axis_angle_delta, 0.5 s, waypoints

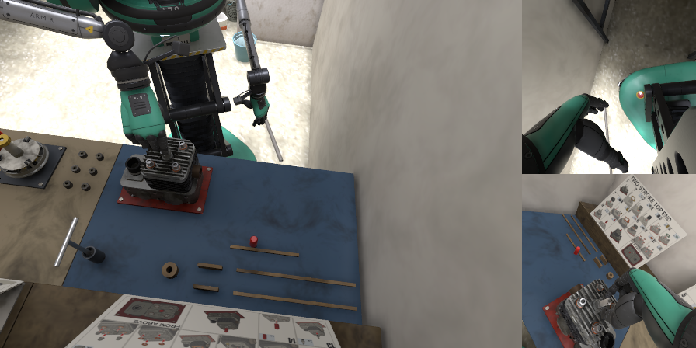R 410 -93 992, -2 -1 -100, 100 -1 -2, 8, tips 14 31 124, 16 62 125, 7 45 63, -10 42 56, -22 42 51. L 74 212 636, -59 -27 -76, -63 -43 65, 96, tips 15 12 123, 21 -106 124, 4 -106 125, -13 -107 122, -28 -104 102. Base. Camera 811 -29 1522, -44 20 -87, 31 95 6

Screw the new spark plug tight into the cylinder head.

right position: 0.0 0.0 0.1; rotation: 0.02 0.00 1.00 51.0; gripper: 0.8; thumb: 0.0 0.0 0.0; index: 0.0 0.1 0.0; middle: -0.1 0.0 0.9; ring: 0.0 -0.1 0.6; little: 0.1 -0.3 0.8
left position: 0.0 0.0 0.0
base: 0.0 0.0 0.0
